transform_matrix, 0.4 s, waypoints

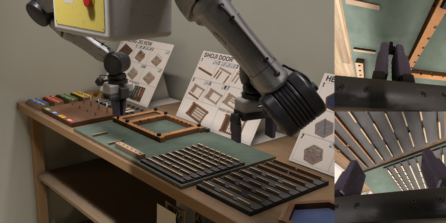R 304 -220 153, 0 0 -100, -96 26 0, 94. L 232 363 100, 0 0 -100, 100 0 0, 10. Base. Camera -652 -1125 581, 57 78 -27, 80 -59 -1
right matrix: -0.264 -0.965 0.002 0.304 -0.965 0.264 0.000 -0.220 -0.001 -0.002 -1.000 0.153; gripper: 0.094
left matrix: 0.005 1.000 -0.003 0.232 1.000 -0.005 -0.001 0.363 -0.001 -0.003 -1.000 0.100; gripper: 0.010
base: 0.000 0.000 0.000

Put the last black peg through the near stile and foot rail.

right matrix: -0.264 -0.965 0.002 0.304 -0.965 0.264 0.000 -0.220 0.000 -0.002 -1.000 0.153
left matrix: 0.004 1.000 0.000 0.293 1.000 -0.004 0.001 0.467 0.001 0.000 -1.000 0.086; gripper: 0.000
